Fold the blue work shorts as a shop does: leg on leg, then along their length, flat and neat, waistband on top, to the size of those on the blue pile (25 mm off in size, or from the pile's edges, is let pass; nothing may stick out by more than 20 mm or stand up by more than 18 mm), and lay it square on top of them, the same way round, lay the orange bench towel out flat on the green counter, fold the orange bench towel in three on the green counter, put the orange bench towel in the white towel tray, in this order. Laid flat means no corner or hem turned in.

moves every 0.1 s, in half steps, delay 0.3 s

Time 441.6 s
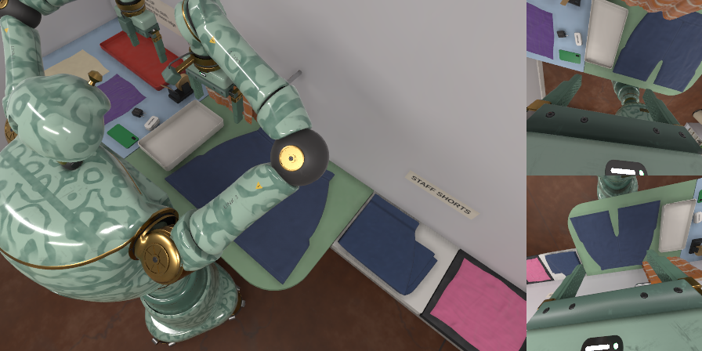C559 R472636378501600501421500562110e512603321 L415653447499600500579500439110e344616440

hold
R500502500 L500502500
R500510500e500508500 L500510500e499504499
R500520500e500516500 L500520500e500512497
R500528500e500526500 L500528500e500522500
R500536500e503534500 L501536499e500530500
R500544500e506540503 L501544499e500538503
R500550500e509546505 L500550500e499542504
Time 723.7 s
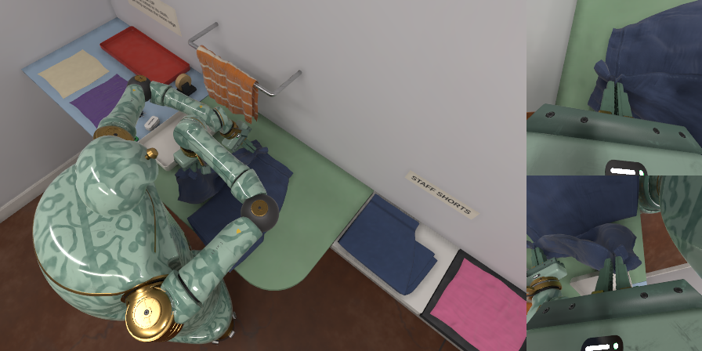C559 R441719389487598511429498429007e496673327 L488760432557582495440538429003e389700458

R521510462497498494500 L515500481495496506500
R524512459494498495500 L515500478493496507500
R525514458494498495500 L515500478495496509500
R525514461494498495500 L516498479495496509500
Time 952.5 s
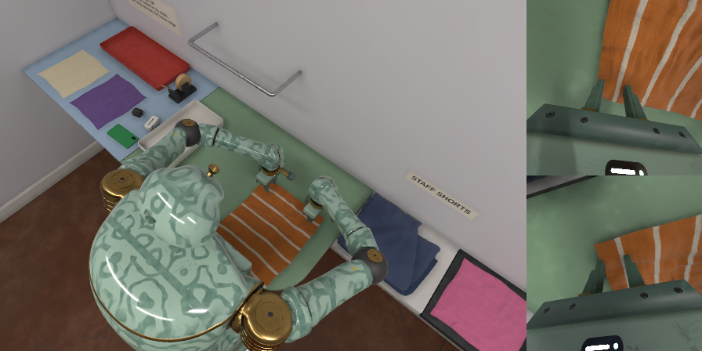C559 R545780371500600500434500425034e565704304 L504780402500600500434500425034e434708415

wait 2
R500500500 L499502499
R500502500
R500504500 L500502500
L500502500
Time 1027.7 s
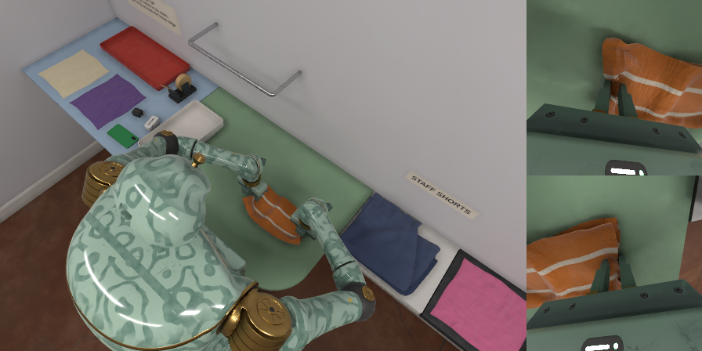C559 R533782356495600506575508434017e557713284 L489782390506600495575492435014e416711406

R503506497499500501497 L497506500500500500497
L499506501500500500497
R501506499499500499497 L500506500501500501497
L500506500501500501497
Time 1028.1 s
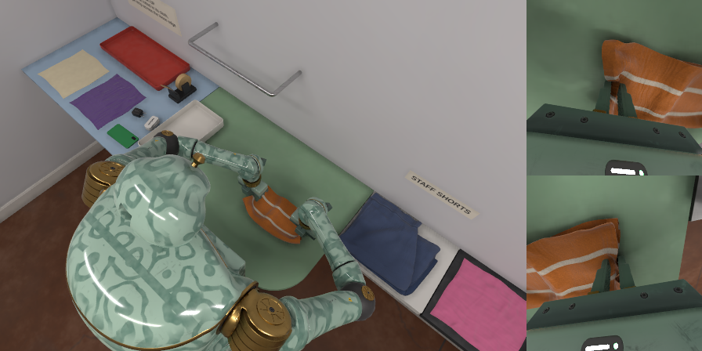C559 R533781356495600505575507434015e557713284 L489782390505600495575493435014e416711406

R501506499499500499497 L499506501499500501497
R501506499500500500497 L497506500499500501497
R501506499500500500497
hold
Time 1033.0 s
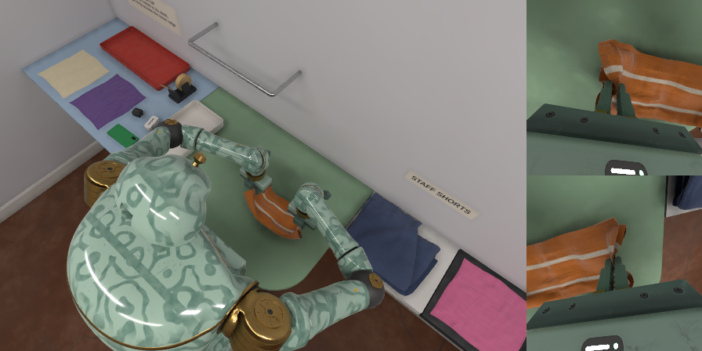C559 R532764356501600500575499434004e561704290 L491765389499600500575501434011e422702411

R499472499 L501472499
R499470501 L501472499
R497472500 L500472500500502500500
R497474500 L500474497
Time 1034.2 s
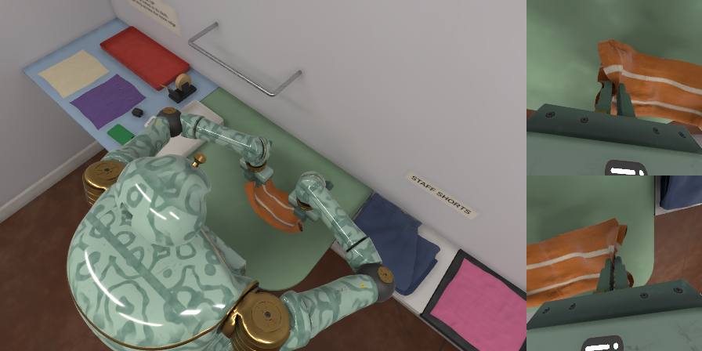C559 R531749357501600500575499434004e564695292 L492750389499600500575501434011e423693414

B501507500
B501514500
B500522500
B500529500
B501535499
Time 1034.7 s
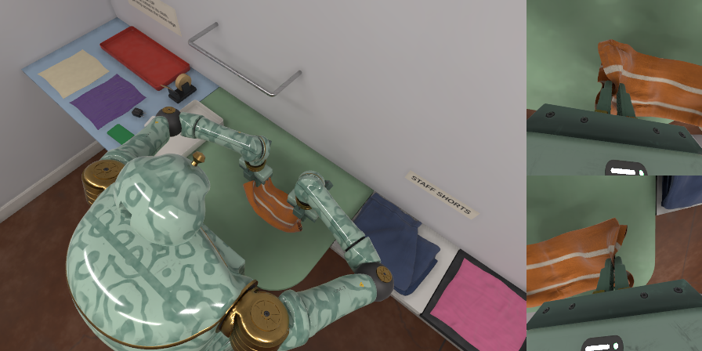C559 R529750359501600500575499434004e562695294 L490750390499600500575501434011e421693416

B501540499
B501545499
B501550500
B502554500
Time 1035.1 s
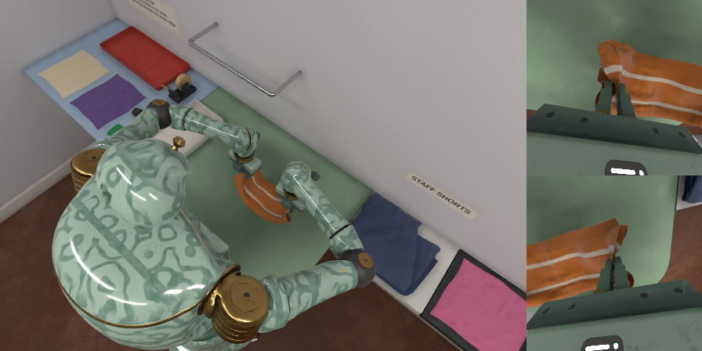C559 R518750368501600500575499434004e551695304 L479750400499600500575501434011e410693426

B502557499
B501559499
B501561499
B501561499
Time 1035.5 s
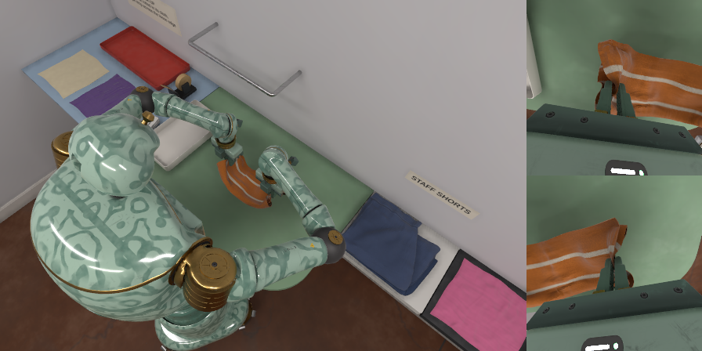C559 R500750384501600500575499434004e533695319 L461750416499600500575501434011e393693441

B502561499
B502560500
B501558500
B501555499
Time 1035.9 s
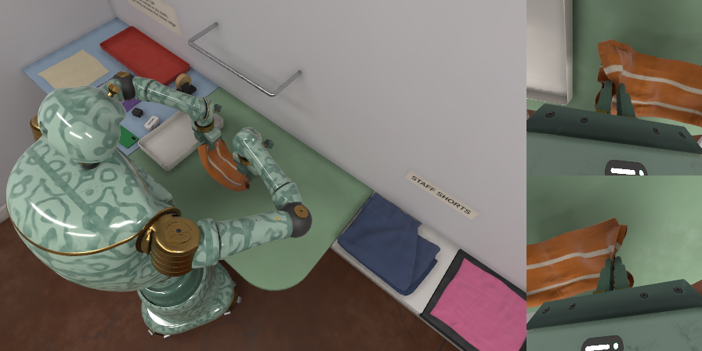C559 R480749401501600500575499434004e513695336 L441750433499600500575501433011e373693459

B501551499
B501547500
B501542500
B501536499
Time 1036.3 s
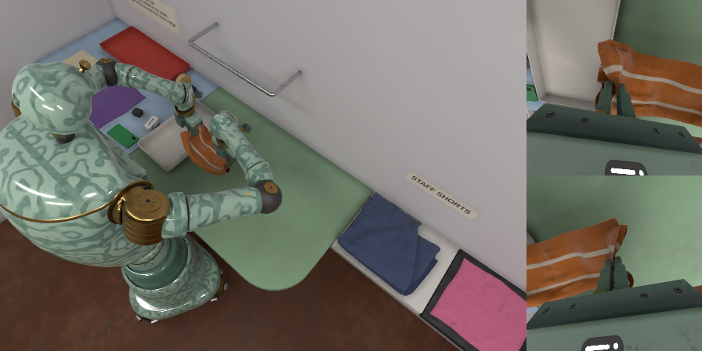C559 R462749417501600500575499434004e495695352 L423750449499600500575501433011e355693475

B501530499
B501524500
B500517500
B500509500
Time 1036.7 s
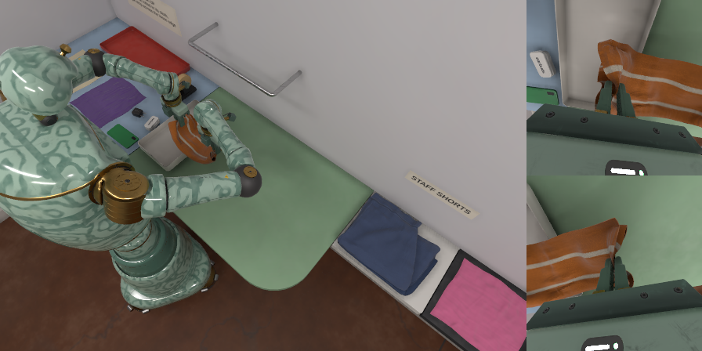C559 R450749428501600500575499434004e483695363 L411750460499600500574501433011e343693486

hold
hold
hold
hold
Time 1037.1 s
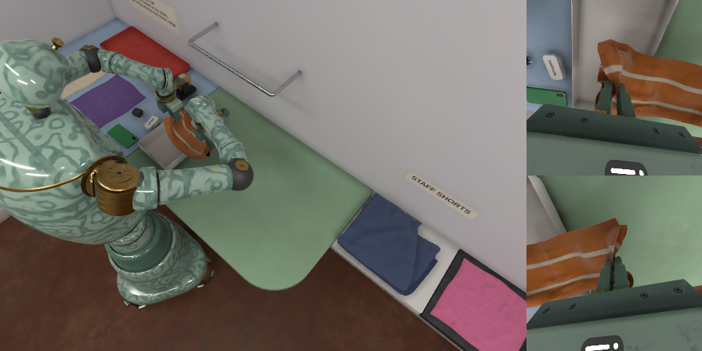C559 R447749431501600500575499434004e479695366 L408750464499600500574501433011e340693490

hold
hold
hold
R496498499500504500500 L500498503500504500500
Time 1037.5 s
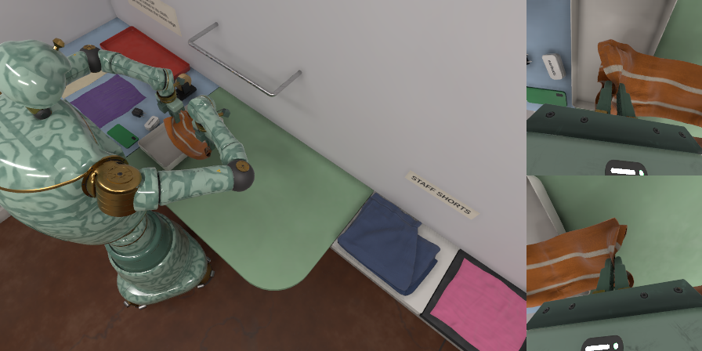C559 R447749431501600500575499434004e479695366 L408750463499600500574501433011e340693489

R490498496500508500500 L500498508500508500500
R486500495500512500500 L502498513501510499500
R481500494501514499500 L504498517501514499500
R476498494501518499500 L504498520500518500500
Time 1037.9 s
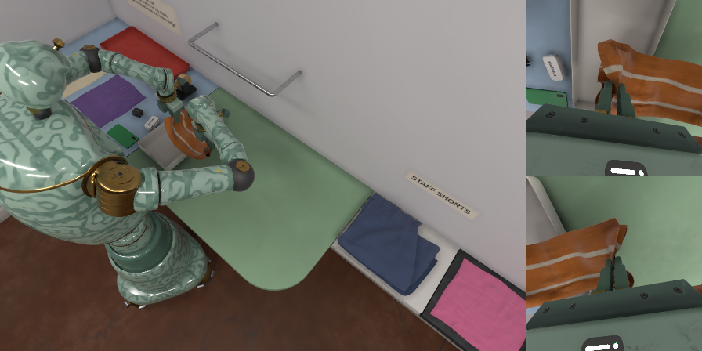C559 R446749431501600500573499432004e479695366 L408750464499600500573501432011e340693489

R473498494501522501500 L505498521501522499500
R471498496501522501500 L505496521501522499500
R470498494500522500500 L505496521501522499500
R471498496500522500500 L507498520501522499500
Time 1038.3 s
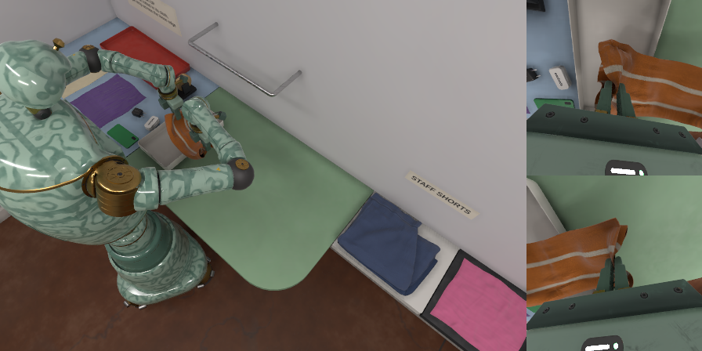C559 R441749430501600501563500422004e479694367 L409750468500600501563501422011e339693490

R472500499500522500500 L505500518501522499500
R472500499500522500500 L506498517501522499500
R470498500501522499500 L506498517503522500500
R470498500501522499500 L506500517501522501500
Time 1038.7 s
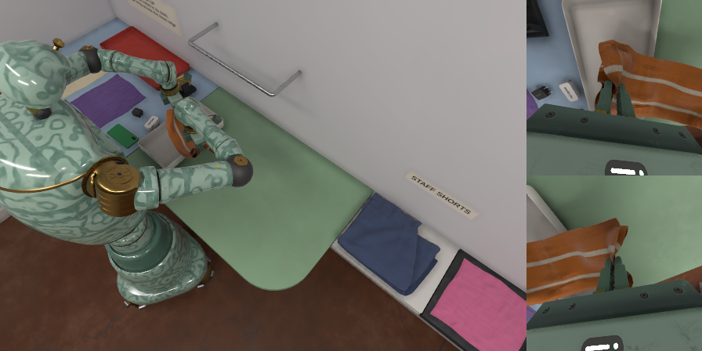C559 R435749429501600501549500413004e478694370 L411749473501600501549501413011e339694489

R470500500501522501500 L506500517500522500500
R470500503501522501500 L506498517501522499500
R470500503500522500500 L505498515503522500500
R469498504501522499500 L506500514503522500500
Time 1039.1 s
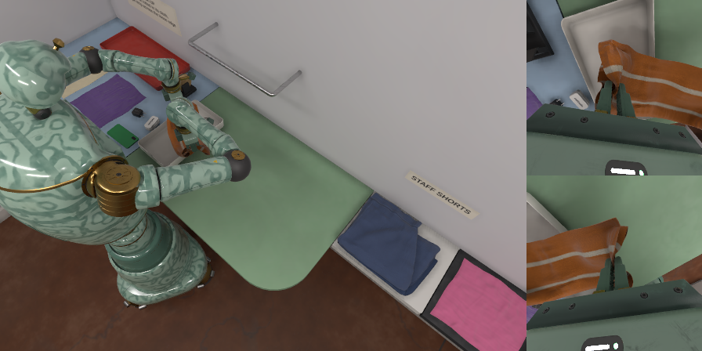C559 R428749429501600502533502406004e477693374 L412749477501600502533501406011e339694489

R471498506501522499500 L506500514501522499500
R469500507500522500500e484504523 L506498511500522500500
R469500507500524500500 L506498511501522501500
R471498508501524501500 L509498511503522500500
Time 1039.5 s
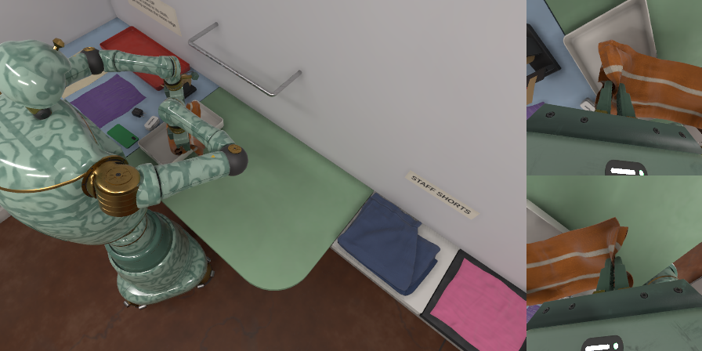C559 R422749431502600503517502401004e474692379 L414749480502600502516502401011e340695489

R469498510503522500500 L509498511503522500500
R468500509501522499500 L508500510503522500500
R468500509500522500500 L506500508501522499500
R468500511501522501500 L507500507500522500500
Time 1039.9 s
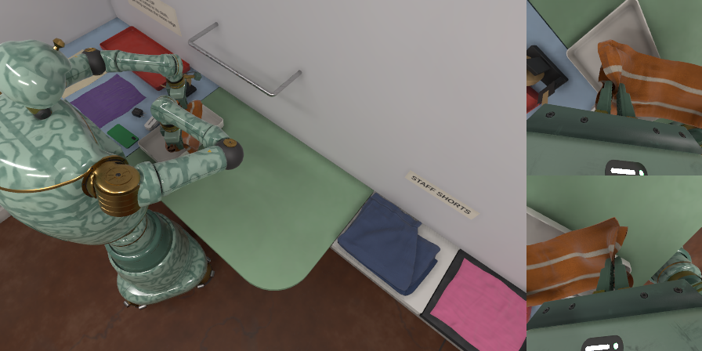C559 R415749433503600503499503400004e470692385 L416749483502600503499503400011e341695488

R469500513503522500500 L507500507501522501500
R472500513503522500500 L507500507503522500500
R471500514500522500500 L509500505501522499500
R470500516500522500500 L509500505501522499500
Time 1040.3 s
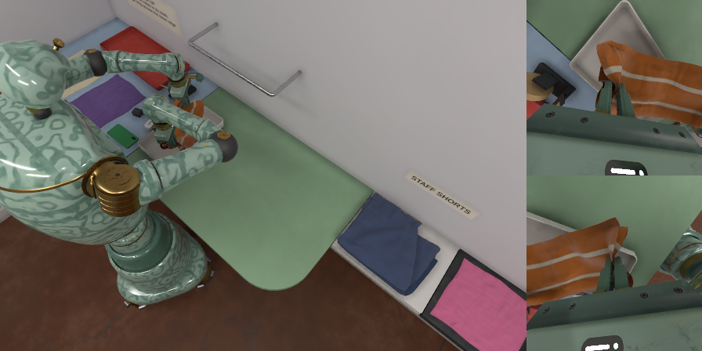C559 R408750435503600504482504402004e466691391 L417750484503600504482504402010e343696488

R472500515503522500500 L509502505501522501500
R474502517503522500500e477506517 L507502504501522501500
R475504518501522501500 L509502502503522500500
R474504517501522501500 L508504500503522500500
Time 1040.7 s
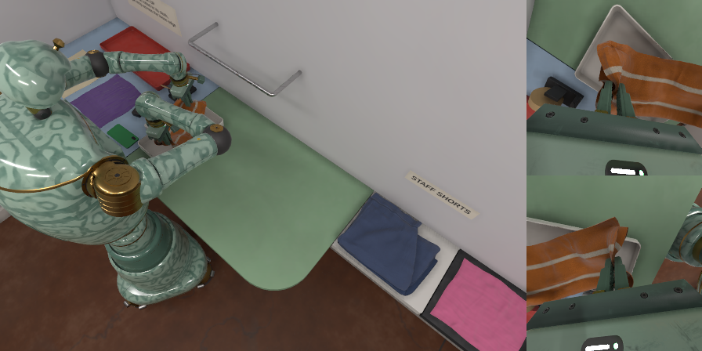C559 R402750439504600504466505406004e461690396 L419750486503600504466505406010e344696487

R474506517503522500500 L508506500503522500500
R475506518503522500500 L510506501503522500500
R478506518501522501500 L511506499501522501500
R480506517501520501500 L510506498501520501500
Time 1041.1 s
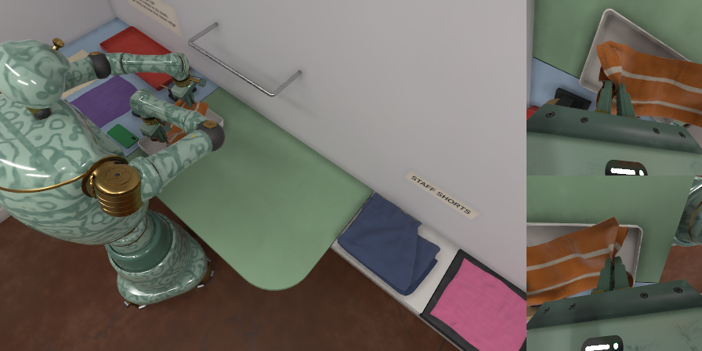C559 R397751443504600505450506414004e455691400 L421751486504600505450506413010e346697486

R484506515503516500500 L508506497501516499500
R486504512501512499500 L506504500501512499500e504512493
R490502508500510500500 L504502498500510500500
R494500503
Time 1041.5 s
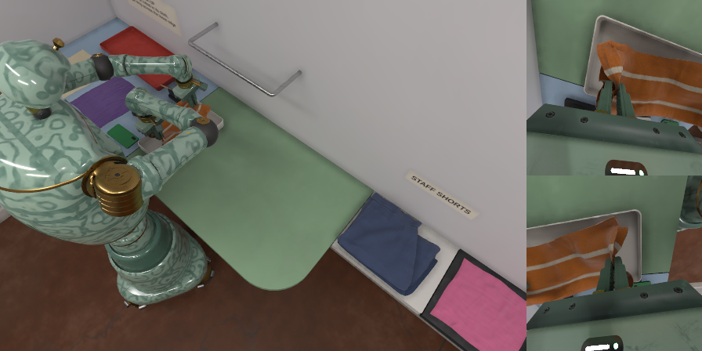C559 R392753447505600505438507422004e450691403 L424753486504600505438507422010e348698484

hold
hold
hold
hold
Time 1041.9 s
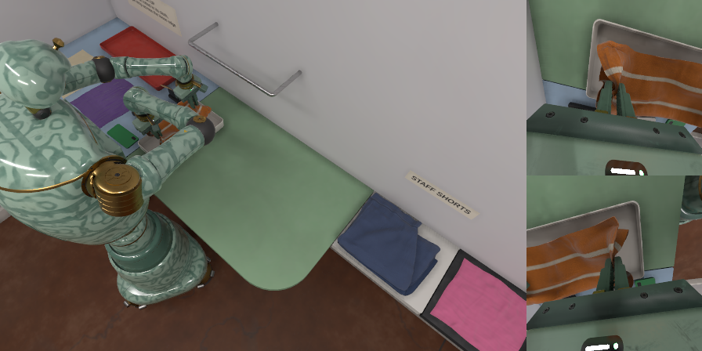C559 R391753448505600505435507425004e448691404 L424753486505600505434507425010e348699483

hold
hold
R499500499
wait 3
R499502499 L500502500
R500504500 L499506501
R499508501 L497510500
R499512501 L497512500
R499514501 L497514503
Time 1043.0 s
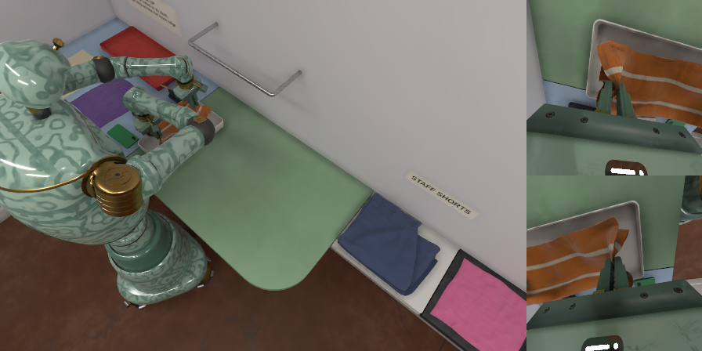C559 R391754448505600505435507425004e448692404 L424753486505600505434507425010e348700483

R497516503 L497516503499500501500
R497518503499500501500 L499518501
R497518500 L500518503
R497518500 L499516504
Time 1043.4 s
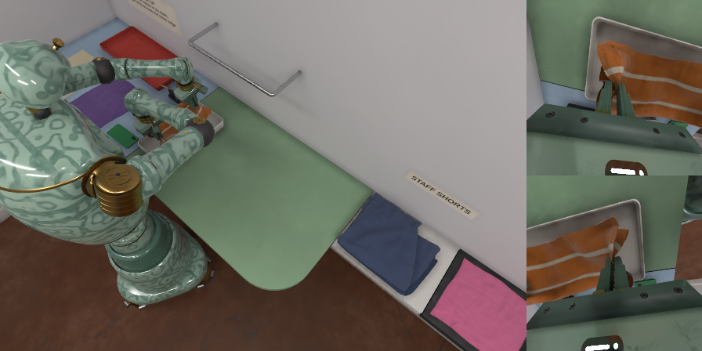C559 R391756448505600505435507425004e447694404 L424756487504600505435507425010e348701483

R497518500 L499516501
R499516501 L499518501
R499516501499500501500 L499518501499500501500
R499518499 L501516501
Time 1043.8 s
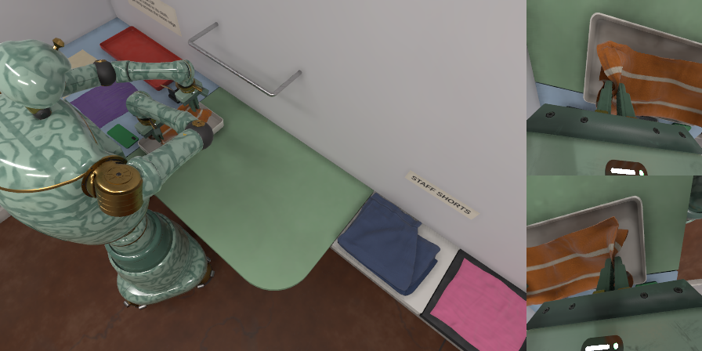C559 R390761449504600504435506425004e446697403 L424760487504600504434506425010e348703482

R499518499 L501516501
R500516500 L501518501500500500500
R499516499499500501500 L501518501499500501500
R498518496 L501518501
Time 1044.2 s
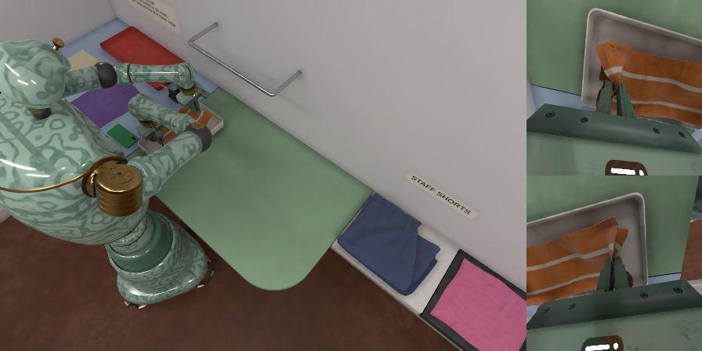C559 R390765449503600503435505424004e445699403 L424765488503600504434505425010e349704480

R500518497 L501516501
R500516497499500501500 L501516501499500501500
R496516496497500503500 L501516501497500503500
R496518496 L504516501496500502500
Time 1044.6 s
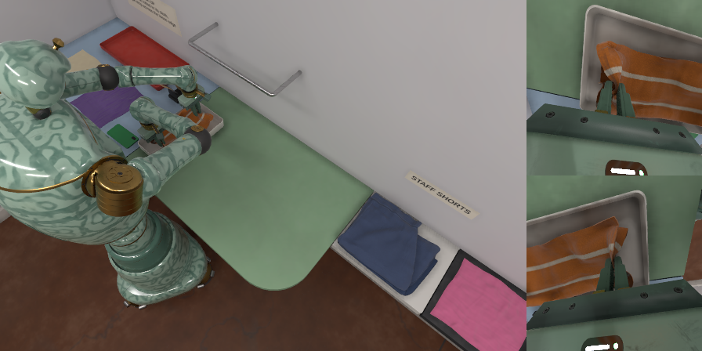C559 R390769449503600503435504424004e444702402 L424769488502600503434504425010e350706479

R496518496497500503500 L503516503
R496516496 L503516503499500501500
R496516496 L503518503
R498514496 L503516503
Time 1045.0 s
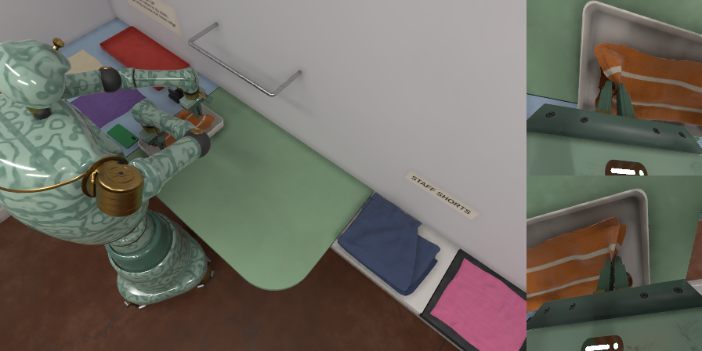C559 R389773448501600501435502424004e443704401 L425773489501600501434501425010e353707477

R498512496 L503512503500500500500
R497510497 L501508501
R497506497 L501506501
R499502499
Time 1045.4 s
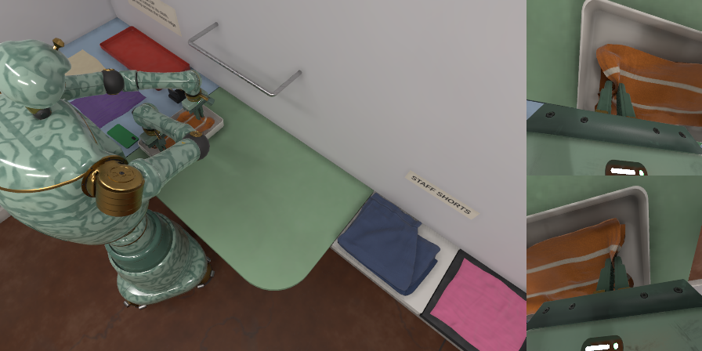C559 R389776447500600500435501424004e442706400 L425776490500600500434500425010e355707475

hold
hold
R500500497499500501520 L499500499500500500516
L500500500
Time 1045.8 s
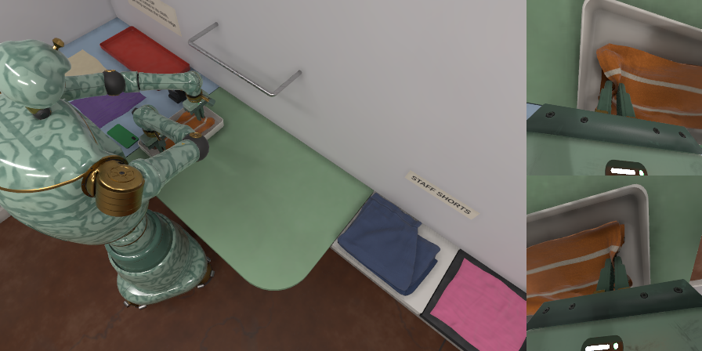C559 R388777447501600501435501424004e442707400 L426777490500600500434500425010e356707474

hold
hold
R499500499
L500500500
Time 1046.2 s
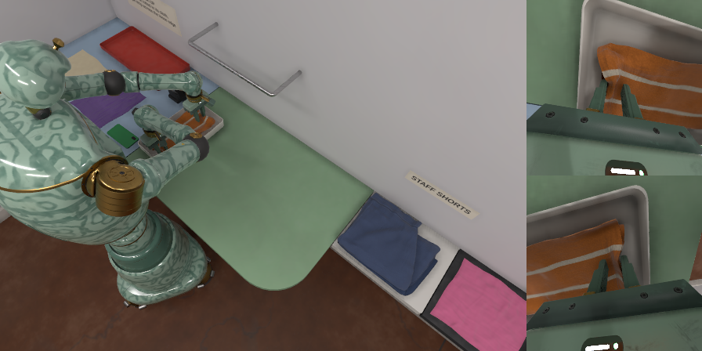C559 R388778447500600500435500424024e442707400 L426778490500600500434500425026e356708474

R497502497
R497502497 L501502501
R496502496 L501502501
L501502501
R498502496 L501500501
R498502496 L501500501
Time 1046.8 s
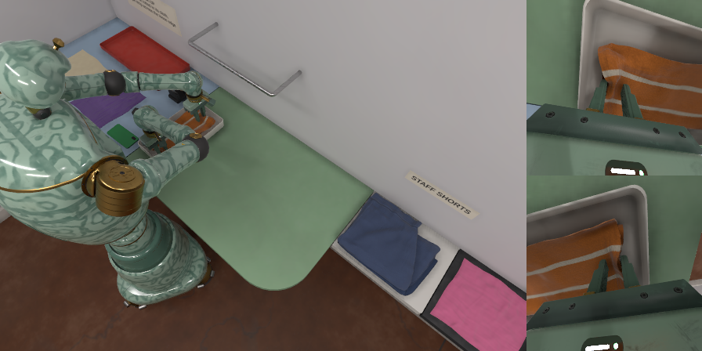C559 R388778447500600500435500424024e442707400 L426778490500600500434500425026e356707474

hold
L500500500
hold
hold
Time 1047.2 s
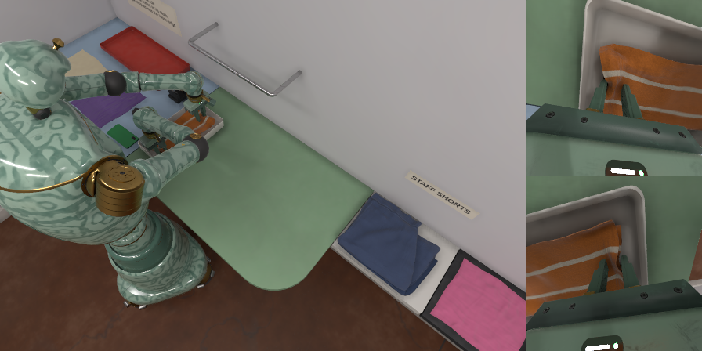C559 R388779446500600500435500424024e442708399 L426778491500600500434500425026e357707474

R499496499 L500496500
R497492497 L500492500
R497486497 L501486501
R500484497 L501482501
R500480497 L501478501
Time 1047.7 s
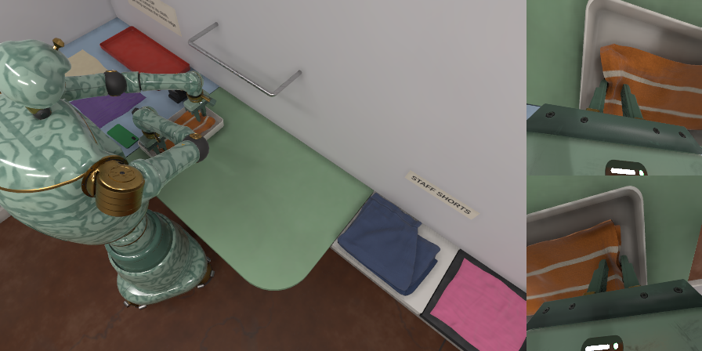C559 R387778446500600500435500424024e442707400 L427778491500600500434500425026e357707474

R497478497 L501478501
R499476499 L500476500
R500476500 L499476499
R501476501 L497476497
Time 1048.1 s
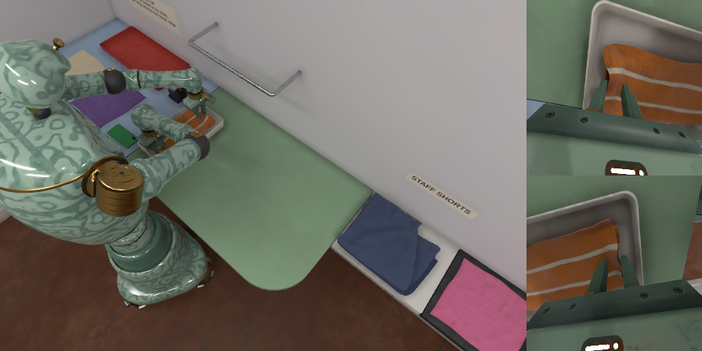C559 R387774445500600500435500424024e443705400 L427774491500600500434500425026e357706475

R500478503 L497478497
R500480503 L497480497
R501482501 L498482496
R503486503 L498484496
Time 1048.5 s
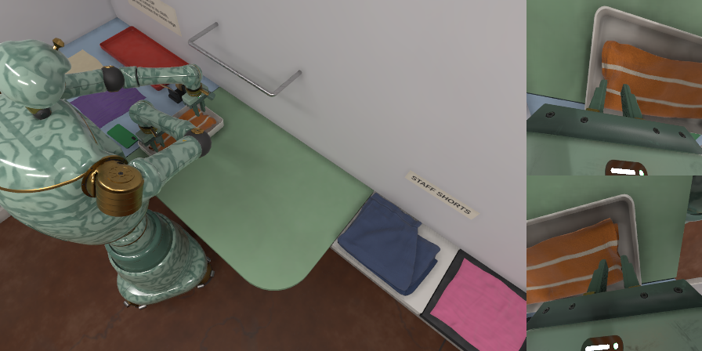C559 R387769446500600500435500424024e444702401 L427769491500600500434500425026e355704477

R503490503e500500500 L497490497
Re500504500 L499494499
L499498499
hold
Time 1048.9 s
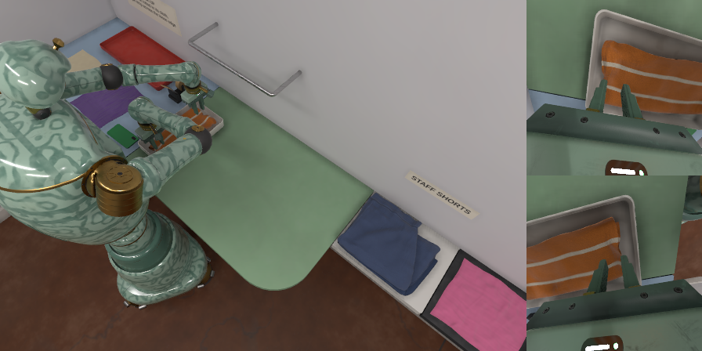C559 R388766446500600500435500424024e445701402 L426766491500600500434500425026e354703478

hold
hold
hold
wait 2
R501500496500500500476 L497500497500500500474
